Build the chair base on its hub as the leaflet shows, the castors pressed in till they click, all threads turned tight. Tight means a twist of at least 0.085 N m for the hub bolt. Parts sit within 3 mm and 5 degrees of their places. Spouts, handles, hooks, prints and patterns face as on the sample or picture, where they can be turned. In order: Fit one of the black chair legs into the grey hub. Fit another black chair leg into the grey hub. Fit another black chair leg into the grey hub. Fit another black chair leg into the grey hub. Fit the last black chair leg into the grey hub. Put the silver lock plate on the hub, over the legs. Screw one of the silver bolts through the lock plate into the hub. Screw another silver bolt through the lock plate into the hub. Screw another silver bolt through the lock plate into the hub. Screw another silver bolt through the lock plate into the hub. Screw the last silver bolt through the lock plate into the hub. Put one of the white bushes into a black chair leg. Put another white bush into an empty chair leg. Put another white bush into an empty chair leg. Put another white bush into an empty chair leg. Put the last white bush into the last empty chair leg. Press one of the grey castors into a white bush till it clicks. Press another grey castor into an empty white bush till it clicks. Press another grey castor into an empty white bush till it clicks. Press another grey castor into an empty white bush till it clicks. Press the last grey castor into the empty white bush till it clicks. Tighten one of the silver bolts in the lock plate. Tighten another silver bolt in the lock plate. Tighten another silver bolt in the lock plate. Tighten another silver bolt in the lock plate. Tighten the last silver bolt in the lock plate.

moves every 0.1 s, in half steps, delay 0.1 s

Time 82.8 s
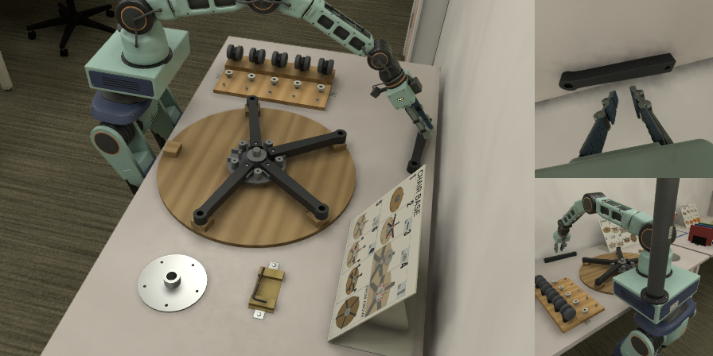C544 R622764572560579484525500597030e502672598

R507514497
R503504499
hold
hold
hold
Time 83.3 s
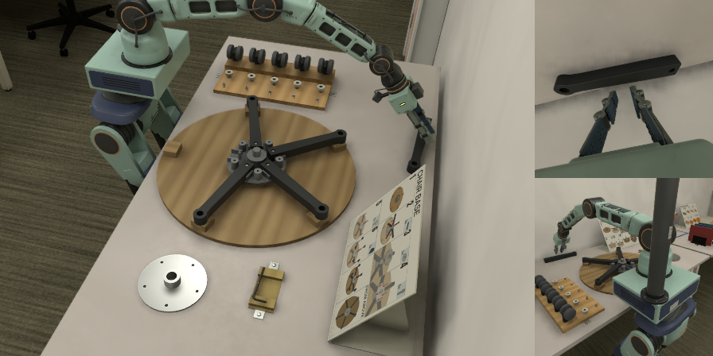C544 R624767572560578484525500597030e503676598

R500504500
R500508500
R500512500
R501510498
R501508498
R500508500
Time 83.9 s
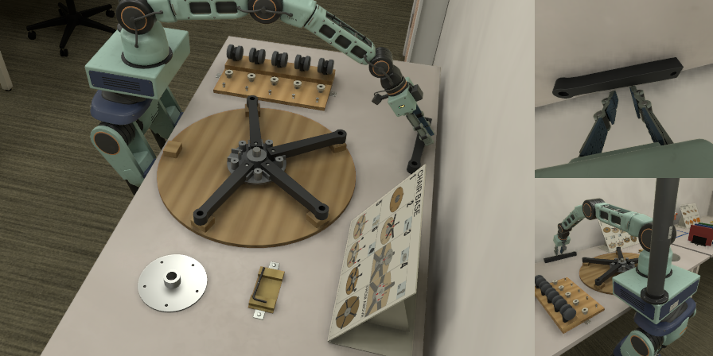C544 R624769572560579484525500597030e503678598

R499512502
R500500500
hold
hold
hold
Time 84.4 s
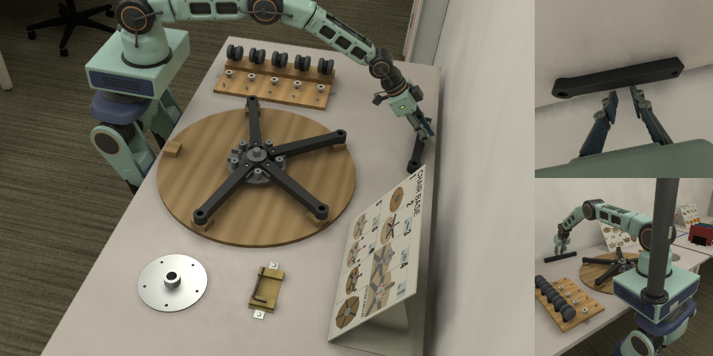C544 R624770572560578484526500597030e503679598

hold
hold
R488500504
R474500507
R469500509
R467500508
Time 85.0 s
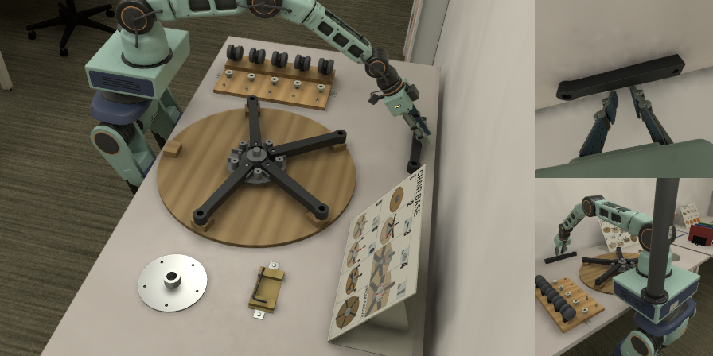C544 R620769573560578484525500597030e503674598

R466502509
R466502509
R468502510
R468502510
R466502509
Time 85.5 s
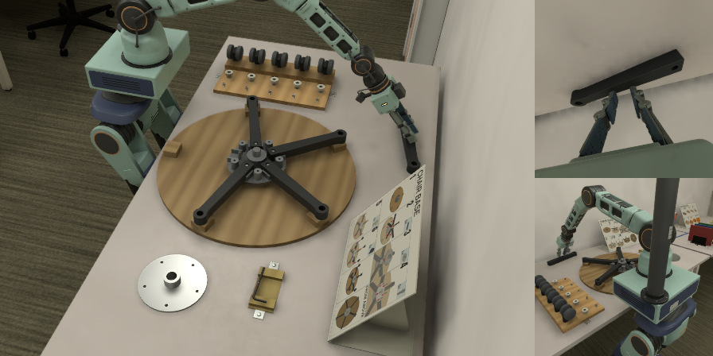C544 R611769575561578484525500597030e500664600

R466502509
R466502509
R466502509
R466502509
R468502510
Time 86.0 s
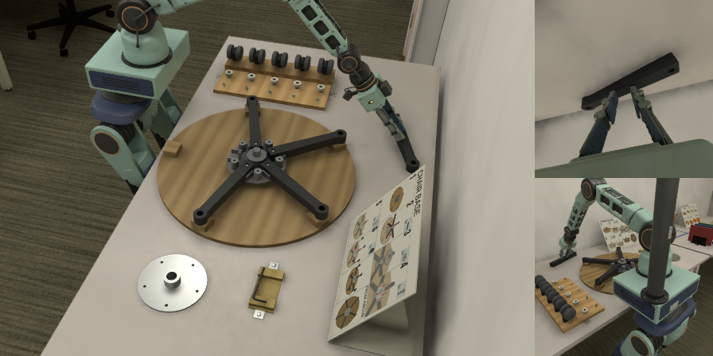C544 R602769577561578484526500597030e497656603

R468502510
R469500509
R472496506
R478488505
R487476501
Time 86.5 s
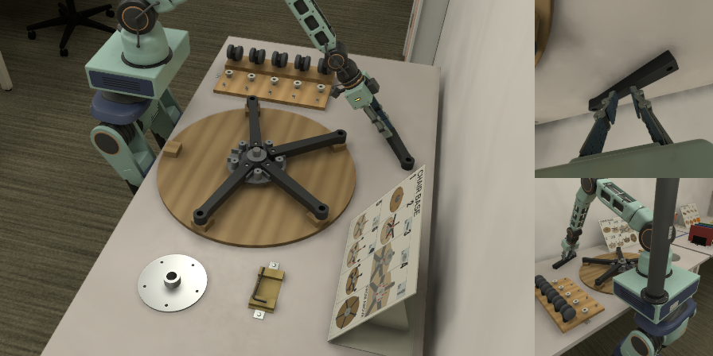C544 R593769580560578484525500597030e494649605

R497466501
R500476500
R502490501
hold
hold
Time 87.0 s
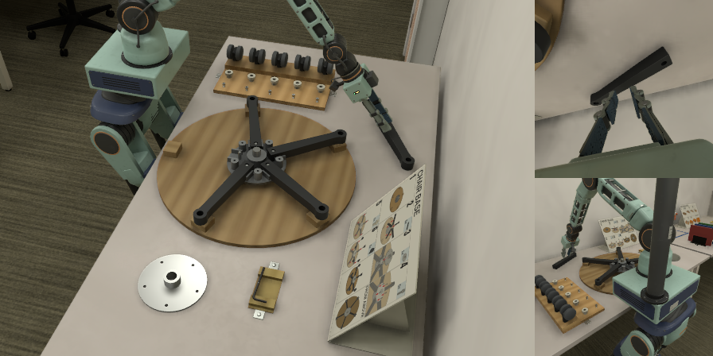C544 R592763580560578484525500597030e492645605

R500500500
R500498500
hold
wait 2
R500498500501492503520
R503496499500482507500
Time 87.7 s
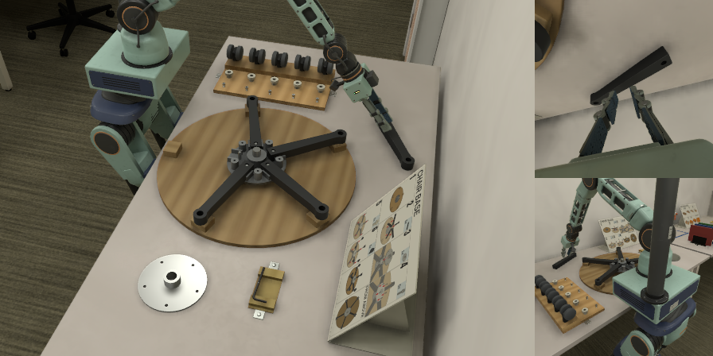C544 R592763580560578484525500597030e492645605

R507496497497468512500
R507498500497456517500
R507498497496448518500
R507496497493442519500
R508496498489440517500
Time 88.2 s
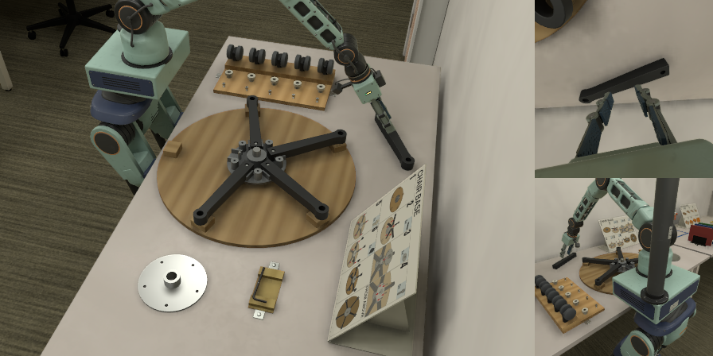C544 R594763580552585500493505600050e489648585

R508498498488440516500
R507500497484438514500
R507502497483440513500
R508502498481440512500
R508502498480438509500
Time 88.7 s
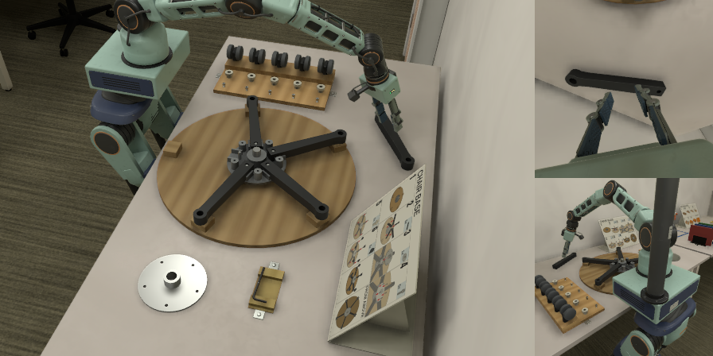C544 R596762579534593512439512579050e491662574

R508504498478438505500
R509502496477438502500
R510504499478440498500
R509506496479440496500
R509506496480440495500
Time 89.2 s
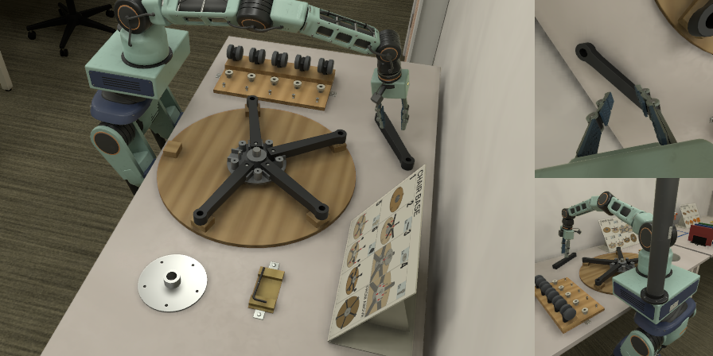C544 R598763578523597509406520529050e497674579

R508510498481446493500
R507514497485458493500
R506514499492472495500
R503512499495486497500
hold
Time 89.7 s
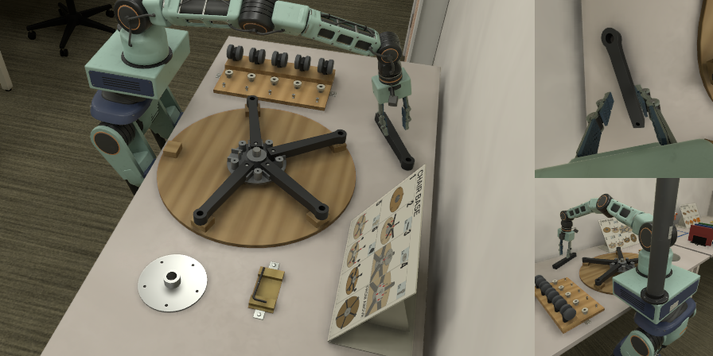C544 R600766578525597505405526482050e497676579

R500500500
hold
hold
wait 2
R500510500500500500491
R500522500
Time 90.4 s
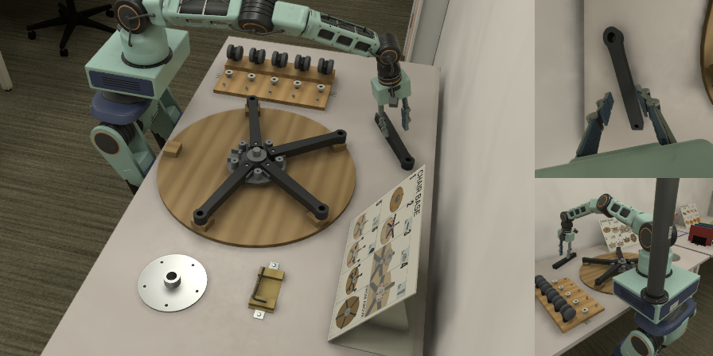C544 R600767578526596505406526480050e497676579

R500534500
R500536500
R498530499
R498520499
R498512499
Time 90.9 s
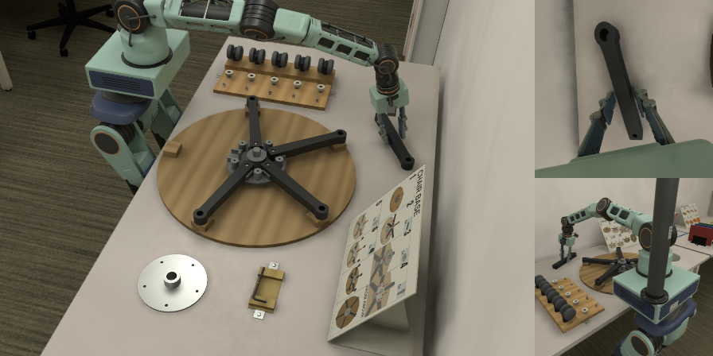C544 R600775578526596505406526480041e498681579

hold
hold
R500500500500500500476
hold
hold
hold
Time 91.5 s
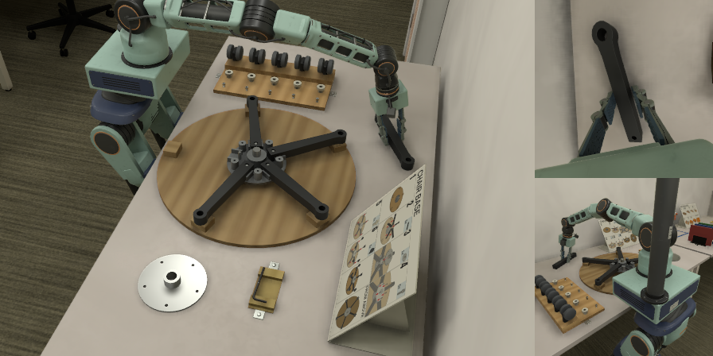C544 R600775578526596505406526480034e498681579

R500502500
hold
hold
hold
hold
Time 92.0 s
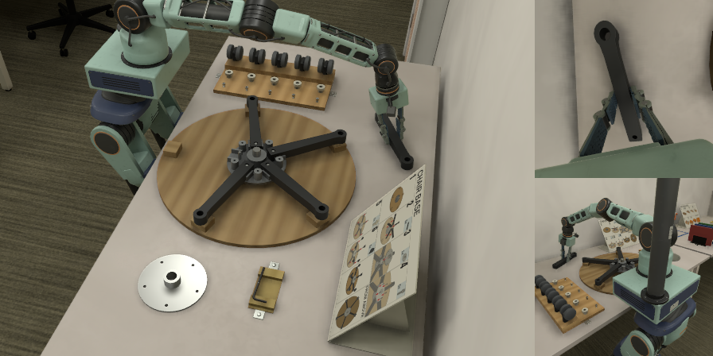C544 R600774578526596505406526480030e498681579

R502496501
R500480500
R496452500500502500500
R487424494500508500500
R464410489501520503500
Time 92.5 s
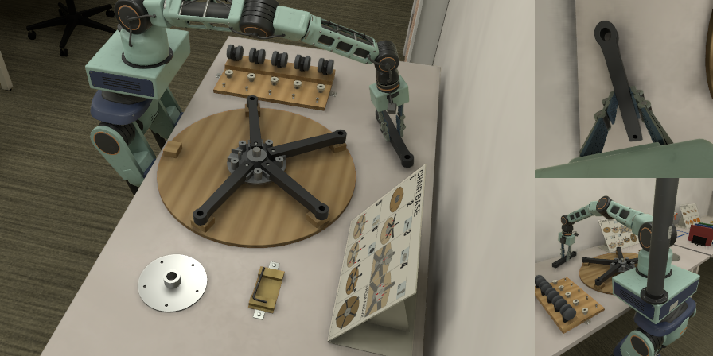C544 R600770578526597505405526481029e497677579

R438414482501530503500
R414432472500542504500e439386476
R397456469500552507500
R391478467502556508500
R390490469502556508500
